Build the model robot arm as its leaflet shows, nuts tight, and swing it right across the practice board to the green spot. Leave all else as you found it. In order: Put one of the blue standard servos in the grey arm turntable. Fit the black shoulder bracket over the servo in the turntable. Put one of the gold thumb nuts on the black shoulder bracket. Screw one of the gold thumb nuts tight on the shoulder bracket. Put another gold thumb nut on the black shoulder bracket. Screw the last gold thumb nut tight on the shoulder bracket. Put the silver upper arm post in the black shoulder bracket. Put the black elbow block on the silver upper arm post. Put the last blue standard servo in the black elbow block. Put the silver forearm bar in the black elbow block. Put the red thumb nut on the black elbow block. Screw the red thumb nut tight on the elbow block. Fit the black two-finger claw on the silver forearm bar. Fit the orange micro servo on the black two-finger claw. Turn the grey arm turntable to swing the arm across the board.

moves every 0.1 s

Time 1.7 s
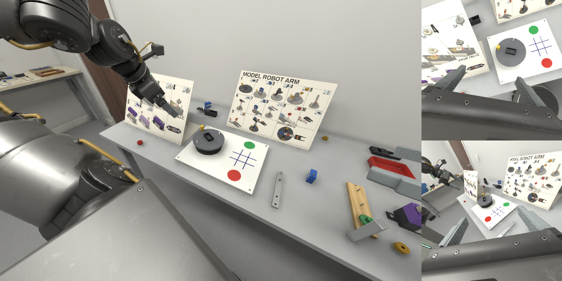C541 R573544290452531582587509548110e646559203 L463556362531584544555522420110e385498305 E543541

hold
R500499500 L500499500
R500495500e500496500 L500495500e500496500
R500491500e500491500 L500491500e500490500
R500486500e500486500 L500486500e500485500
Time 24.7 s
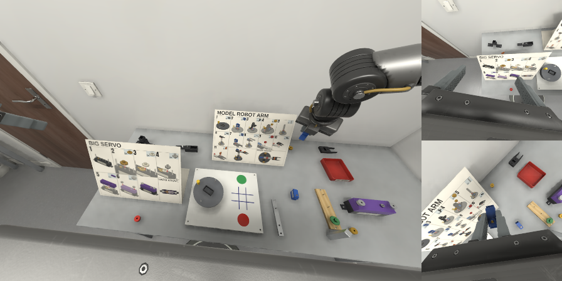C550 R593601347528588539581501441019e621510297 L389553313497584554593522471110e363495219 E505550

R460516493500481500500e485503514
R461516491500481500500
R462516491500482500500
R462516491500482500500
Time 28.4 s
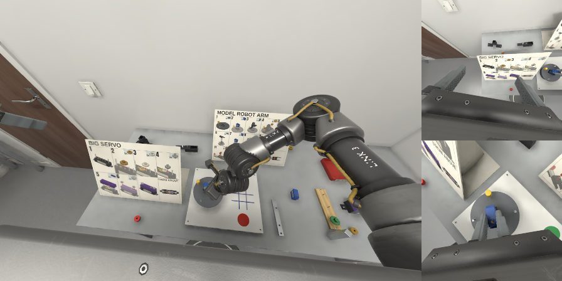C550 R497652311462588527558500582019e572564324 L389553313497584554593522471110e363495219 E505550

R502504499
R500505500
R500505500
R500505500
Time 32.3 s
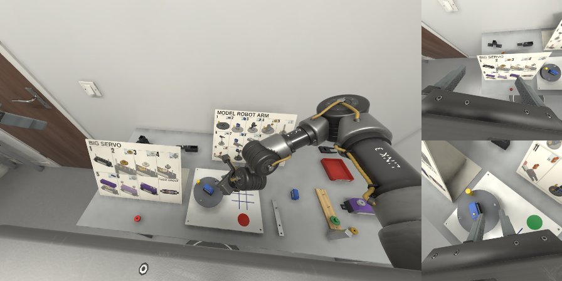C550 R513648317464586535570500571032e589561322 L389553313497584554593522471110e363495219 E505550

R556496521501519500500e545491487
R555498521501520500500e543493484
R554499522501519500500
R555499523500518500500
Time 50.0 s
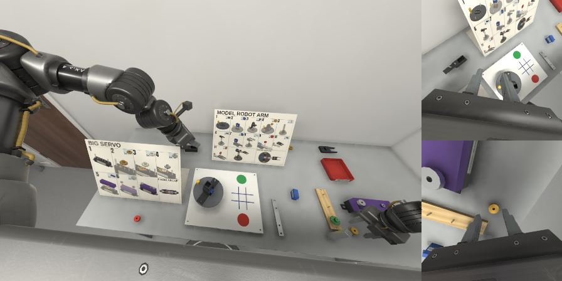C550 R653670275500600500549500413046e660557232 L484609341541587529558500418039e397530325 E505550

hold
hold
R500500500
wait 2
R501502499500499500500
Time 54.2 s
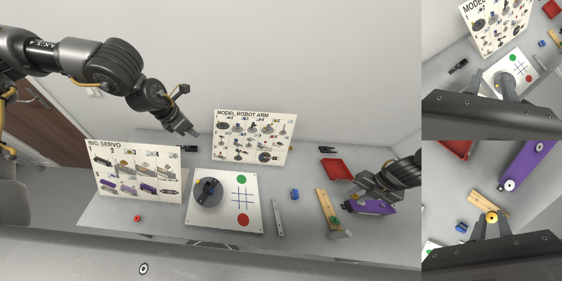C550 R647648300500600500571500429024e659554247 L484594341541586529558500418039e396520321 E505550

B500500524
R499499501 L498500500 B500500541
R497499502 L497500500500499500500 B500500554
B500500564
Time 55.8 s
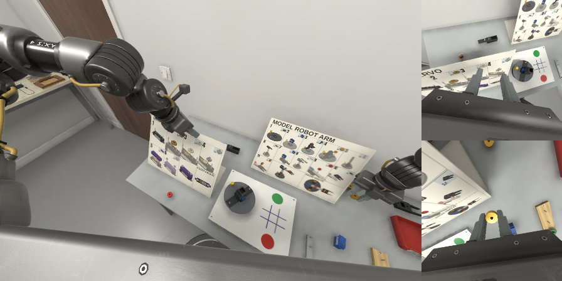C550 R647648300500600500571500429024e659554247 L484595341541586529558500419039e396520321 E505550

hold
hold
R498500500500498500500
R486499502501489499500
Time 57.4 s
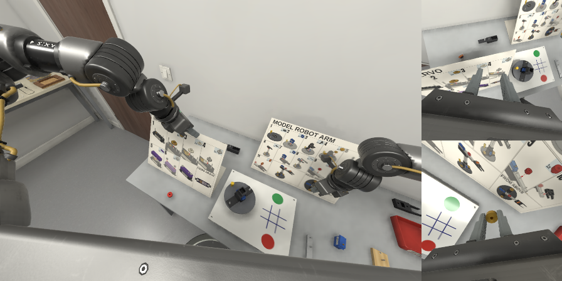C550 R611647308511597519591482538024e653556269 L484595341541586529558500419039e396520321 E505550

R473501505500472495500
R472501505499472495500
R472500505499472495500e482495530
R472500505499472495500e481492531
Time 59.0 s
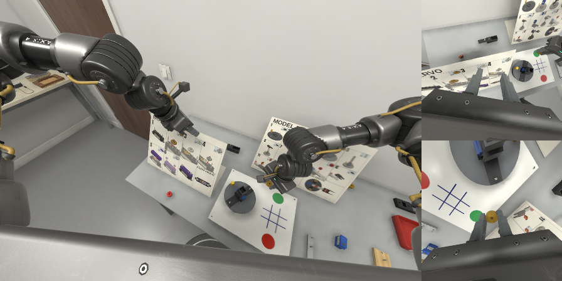C550 R562649313500599513449489585024e616555311 L484593341541586529558500419039e396519321 E505550

R467504500493473498500
R467505499493473498500e466502517
R468506498493475499500e466502515
R479510498495483499500
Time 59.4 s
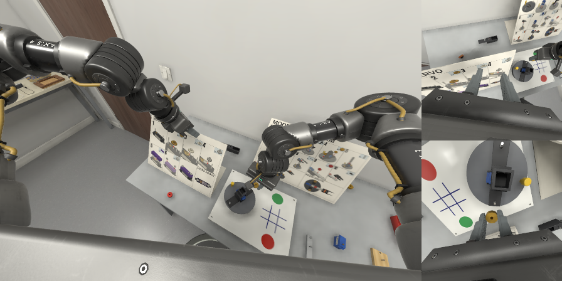C550 R550652313500600504423497563024e602557318 L484594341541586530559500419039e396520321 E505550

R491513499497492500500
R498509500
R501506500
R501503500
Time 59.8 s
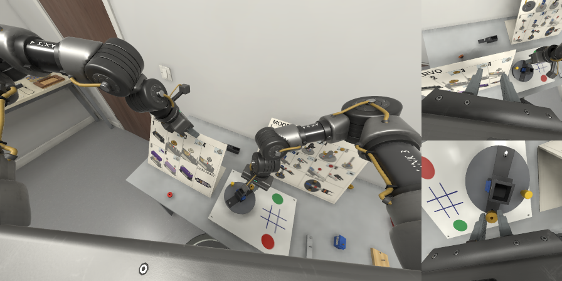C550 R546656312500600500416500554024e600561319 L484595341541586529558500419039e396520321 E505550

R500502500
hold
hold
R500500500
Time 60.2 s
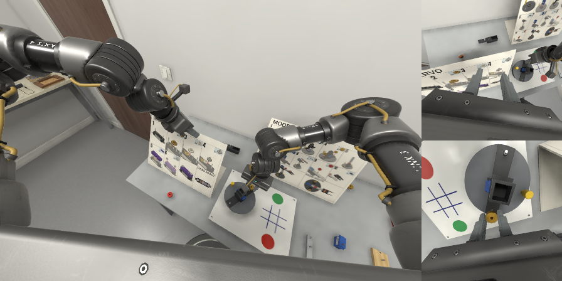C550 R546657312500600500416500554024e600561319 L484595341541586529558500419039e396520321 E505550

hold
hold
R500501500501500499500
R500503500
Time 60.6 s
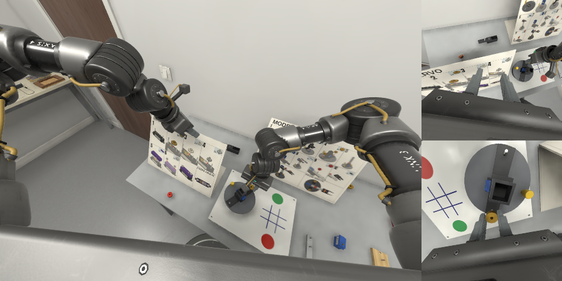C550 R546657313500600500416500554024e599561319 L484595341541586529558500419039e396520321 E505550

R500504500
R500503500
R500503500
R500504500
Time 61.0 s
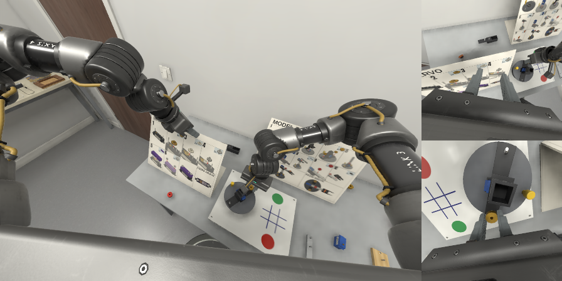C550 R546659313501600501416500554024e599562319 L484595341541586529558500419039e396520321 E505550

R500505500
R500506500
R500505500
R500503500
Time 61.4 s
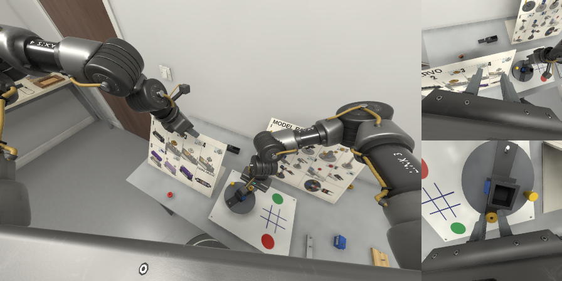C550 R546661312501600501416500554024e599564319 L484595341541586529558500419039e396520321 E505550

hold
hold
hold
R500502500500524500500
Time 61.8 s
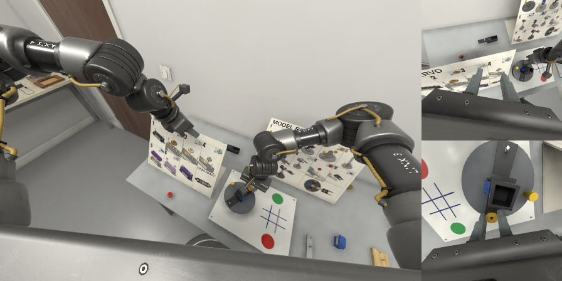C550 R546661313501600501416500554024e599564319 L484595341541586529558500419039e396520321 E505550

R500502500500549500500
R500502500500560500500
R500502500501560500500e502505499
R500502500501561500500
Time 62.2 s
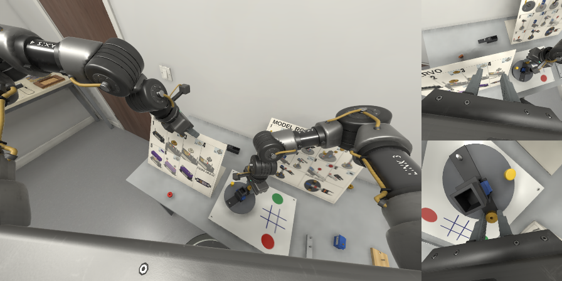C550 R546661313501600500478500598024e599566318 L484595341541586529558500419039e396520321 E505550

R500502500500561500500e498495502
R500502500501561500500
R500502500501560500500
R500502500501560501500
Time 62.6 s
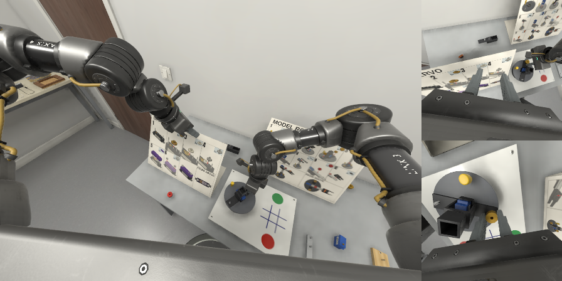C550 R546661313501600500560499580024e600566318 L484594341541586529558500419039e396520321 E505550

R500502500501561501500e503504498
R500502500501561501500e497496501
R500502500500562500500
R500502500500561500500e501501500
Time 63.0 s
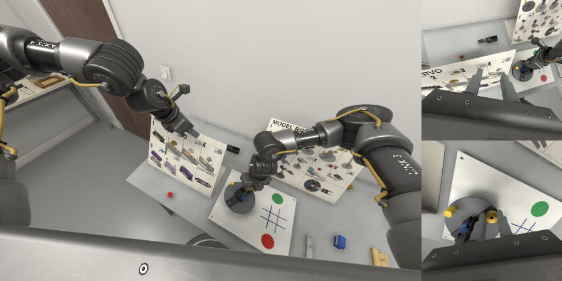C550 R546661313501600500600499504024e600566318 L484595341541586530558500419039e396520322 E505550

R500502500500560501500
R500502500500561501500
R500502500501562501500e499497501
R500502500501561501500
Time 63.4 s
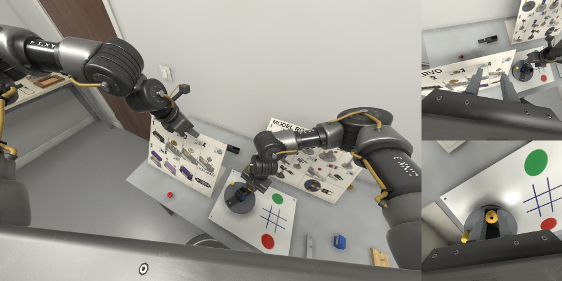C550 R546661313500600501567500425024e600566318 L484594341541586529558500419039e396520321 E505550

R500502500500560500500
R500502500500561500500e502507498
R500502500501561501500e502502499
R500502500501562501500e497494502
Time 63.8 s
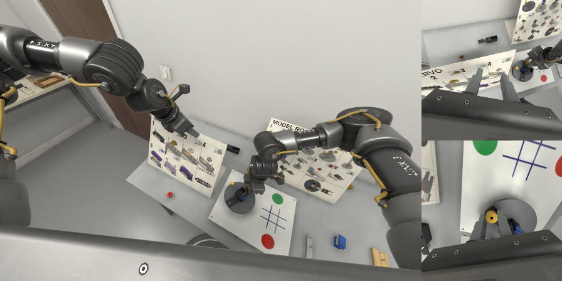C550 R546661313500600501486501401024e600567318 L484595341541586529558500419039e396520321 E505550

R500502500501561500500
R500502500500560500500
R500502500500557501510e502505498
R500502500501536500500
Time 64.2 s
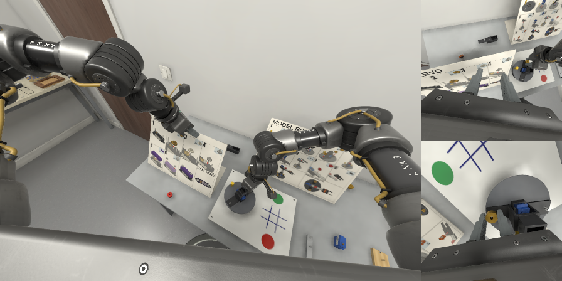C550 R546661313500600501416501446024e600567318 L484595341541586529558500419039e396520321 E505550

R500502500501515500500
hold
R500500500500496500500
R500499500500476500500
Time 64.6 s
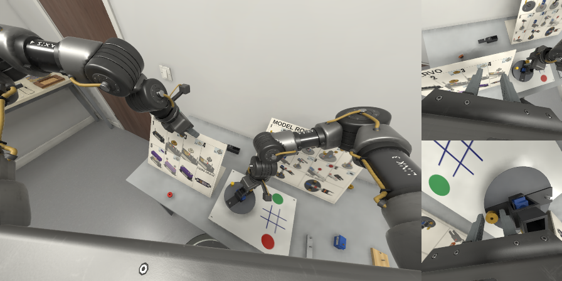C550 R546662312501600501410501455034e600567318 L484595341541586529558500419039e396520321 E505550

R500499500500454500500
R500500500500443500500
R500500500499441499500
R501500500500441499500e496491503
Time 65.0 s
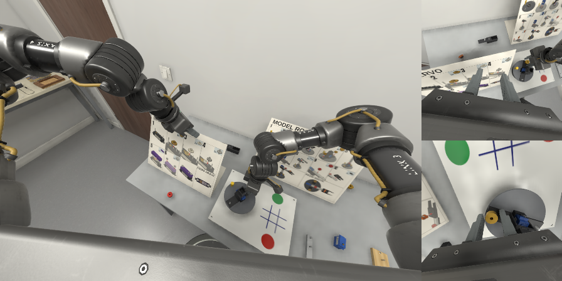C550 R546662313500600501455501411034e599566318 L484595341541586529558500419039e396520321 E505550

R500500500500440500500
R500500500500440500500
R500499500500441500500
R500499500500441499500e495492503
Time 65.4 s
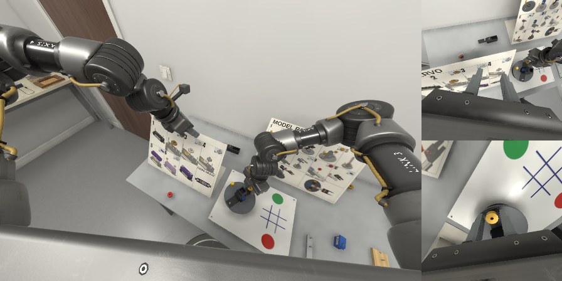C550 R546662313500600501539501408034e599563319 L484595341541586529558500419039e396520321 E505550

R500500500500440499500
R499500500499439500500
R500500500499441500500e496492502
R500500500500441500500
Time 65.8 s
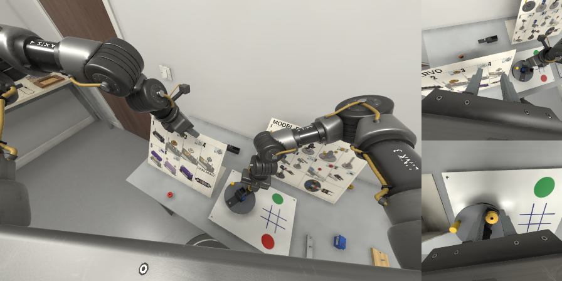C550 R546662313500600500598500482034e597560320 L484595341541586529558500419039e396520321 E505550

R501500499500440500500
R500500499500440500500
R500500500500441500500e494490503
R500500500500440500500
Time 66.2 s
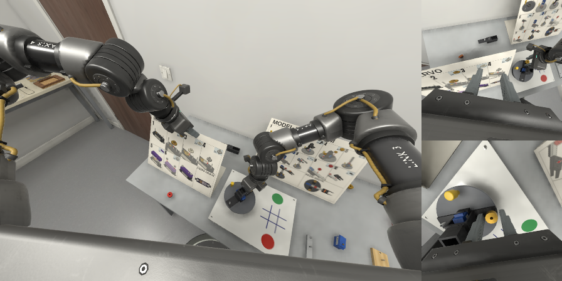C550 R546662312500600500583500555034e595557321 L484595341541586529558500419039e396520321 E505550

R500499500500440499500
R500499500500441499500e500502500
R500500500500441500500
R500501500499441500500
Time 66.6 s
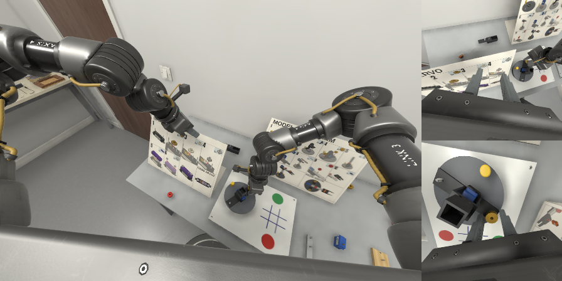C550 R546662313501600501501499600034e594556321 L484595341541586529558500419039e396520321 E505550

R500500500500440500500
R500500500500440500500e502502499
R500500500500444499466e503505499
R500500500500465499500
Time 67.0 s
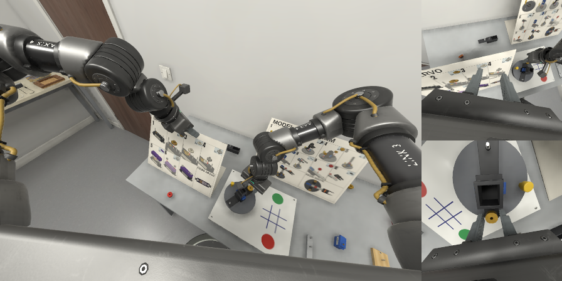C550 R546662313501600501426500567034e594556321 L484594341541586529558500419039e396520321 E505550

R500500500500486500500
hold
hold
hold
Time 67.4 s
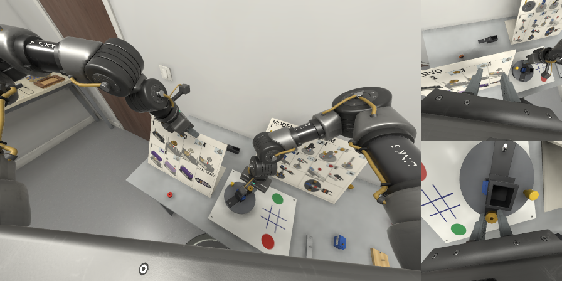C550 R546662313501600501418500557024e594556321 L484595341541586529558500419039e396520321 E505550

R500500500500524500500
R500500500500548501500
R500500500500559501500
R500500500501559501500
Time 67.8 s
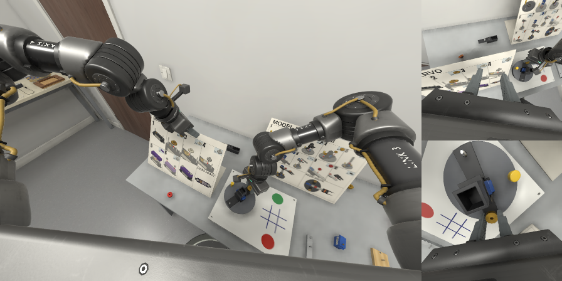C550 R546662313501600500459500591024e595559320 L484595341541586529558500419039e396520321 E505550

R500500500501560501500e504505498
R500500500501560501500
R500500500501559501500
R500500500501559500500
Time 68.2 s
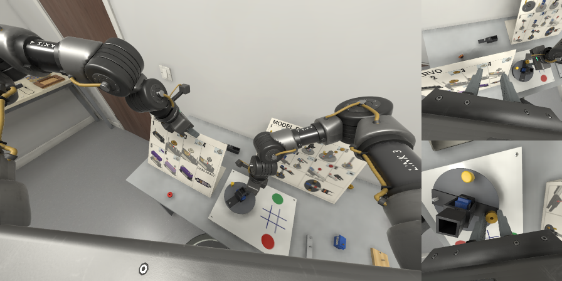C550 R546662313500600500553499585024e597561319 L484595341541586529558500419039e396520321 E505550

R500500500501559500500
R500500500501560500500e503504499
R500500500501559500500
R500500500501560500500
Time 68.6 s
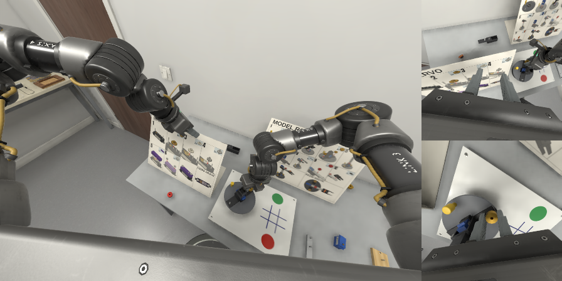C550 R546662313501600501599499514024e598564319 L484595341541586529558500419039e396520321 E505550

R500500500501560500500
R501500500501560500500
R501500500501560500500e502503499
R501500500501559500500
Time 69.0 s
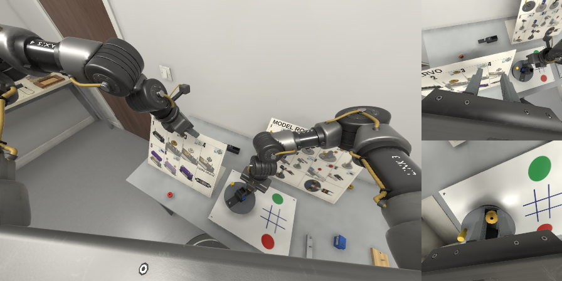C550 R546662313501600500581500442024e599567318 L484595341541586529558500419039e396520321 E505550

R500500500502559500500e499496502
R501500500502559500500e497493503
R501500500501559501500
R500500500501560501500
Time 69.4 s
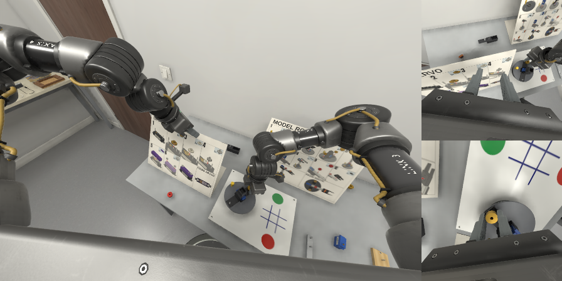C550 R546662313501600501508500400024e599566318 L484594341541586529558500419039e396520321 E505550

R500500500501559501500e502505498
R500500500501560501500e497493502
R500500500501560500500
R500500500501555500510
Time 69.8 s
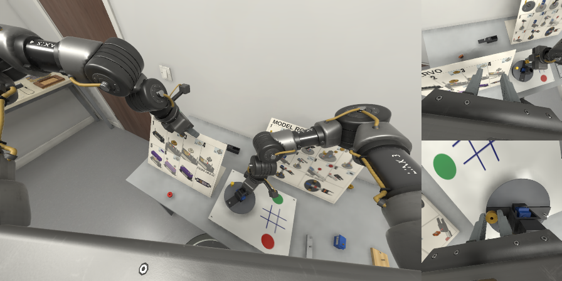C550 R546662313501600500429501430024e599566318 L484594341541586530558500419039e396520321 E505550

R501500500501535500500
R501500500501514500500
hold
R499500500500496500500
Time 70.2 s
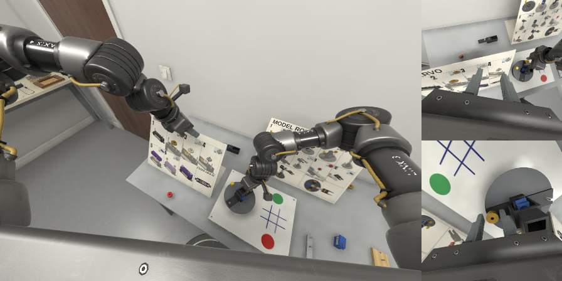C550 R546662313501600501411501455034e600567318 L484594341541586529558500419039e396520321 E505550

R499500500500476499500e497494503
R500500500500453499500
R500499500500442499500
R500499500499441500500e496492502
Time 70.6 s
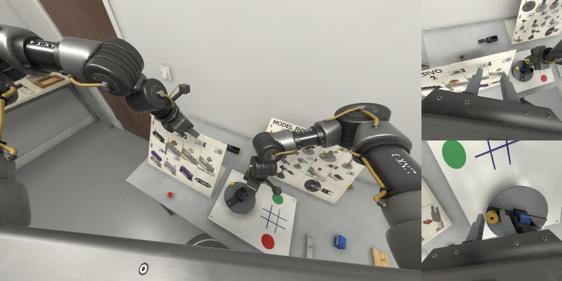C550 R546662313501600501447502415034e599565318 L484595341541586529558500419039e396520321 E505550

R500500500499440500500
R500500500500440499500
R500500500500440499500
R500500500499439499500e497491503
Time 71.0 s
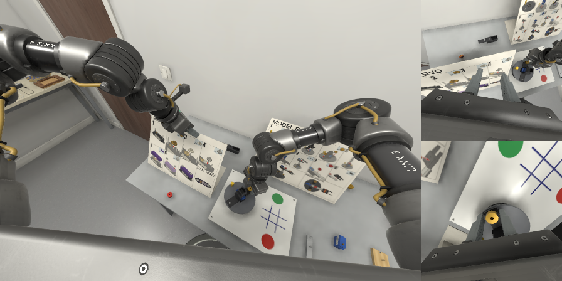C550 R546662313501600502532501405034e597562319 L484595341541586529558500419039e396520321 E505550

R500500500499440499500
R500500500500441500500
R500500499500441500500
R500500499499441499500e496491503
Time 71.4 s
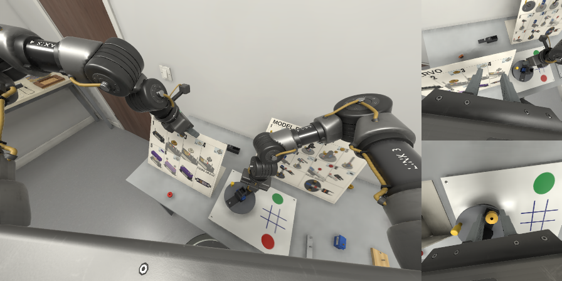C550 R546662313501600501597500474034e596560320 L484594341541586529558500419039e396520321 E505550

R500499500499441499500
R500499501500441500500
R500500500500440500500
R500500500500441499500e496492503
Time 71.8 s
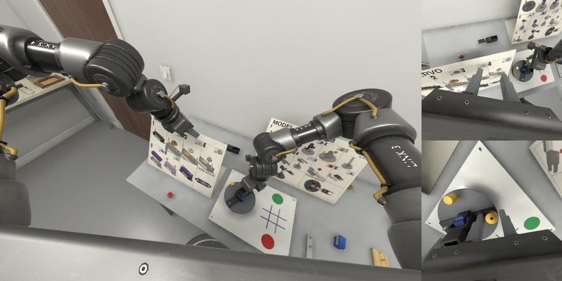C550 R546662313501600501582499558034e595557321 L484595341541586529558500419039e396520321 E505550

R500500500500440499500
R500500500499441499500e502501500
R500500499499440499500
R500500500499440500500
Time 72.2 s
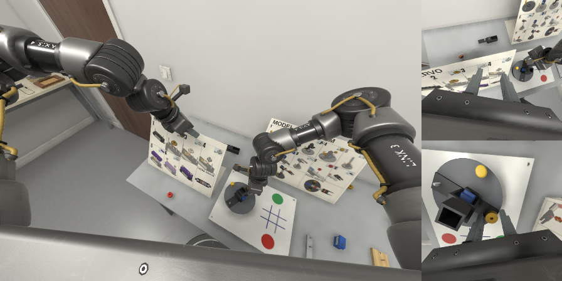C550 R546662313501600501509499600034e594556321 L484595341541586529558500419039e396520321 E505550

R500500500499441500500e500499500
R500500500500440500500e503505498
R500500499500441499500
R500499500500444499466
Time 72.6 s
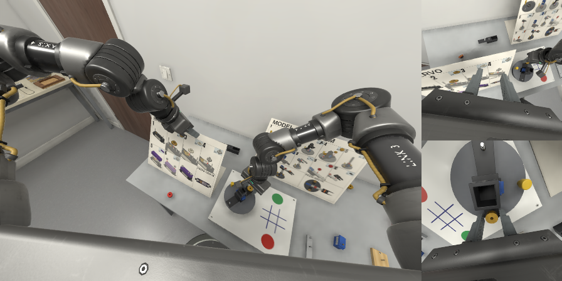C550 R546662313501600501430500571034e594557321 L484595341541586529558500419039e396520321 E505550

R500499500499465500500
R500500500499487500500
R500500500500498500500
hold
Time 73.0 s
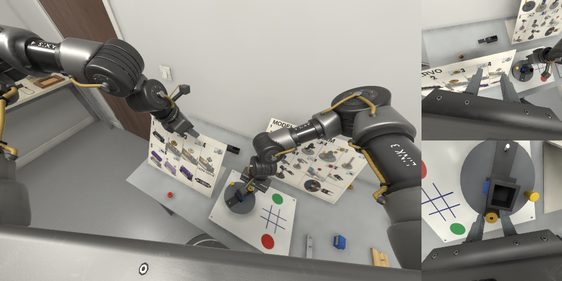C550 R546662313501600501416500555034e593556321 L484595341541586529558500419039e396520321 E505550

hold
hold
R500500500
hold
hold
